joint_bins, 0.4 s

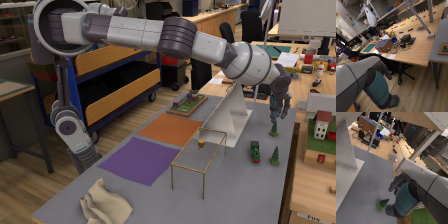R joints 95 55 -119 54 134 -33 -40, 803 -607 952, 0 0 -100, 96 29 0, 42, tips 22 27 153, 34 89 155, 9 89 154. L joints 77 88 -74 130 60 -61 49, 522 403 1127, 0 0 -100, -100 0 0, 35, tips 21 -20 153, 21 -96 155, 9 -54 93. Torso joints 568. Base. Camera -97 -1350 1506, 38 82 -44, 90 -44 -3

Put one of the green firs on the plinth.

116 125 135 122 130 131 122 86 128 129 128 128 126 128 128 128 128 128 128 128 128 128 128 128 75 128 128 128 128 128 128 128 128 128 128 128 128 128
